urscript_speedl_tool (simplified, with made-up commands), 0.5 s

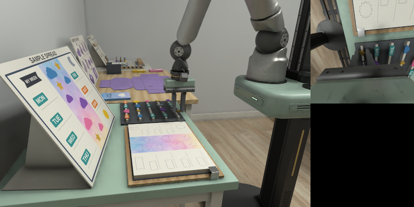R 92 308 822, 0 100 0, -99 0 -15, 21. Base. Camera 356, 0 33 94, 100 -1 0

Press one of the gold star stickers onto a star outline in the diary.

speedl(in_tool([0.202, 0.011, -0.022, 0.00, 0.00, 0.00]), a=5)
rq_move(216)
set_base([0.000, 0.000, 0.000])
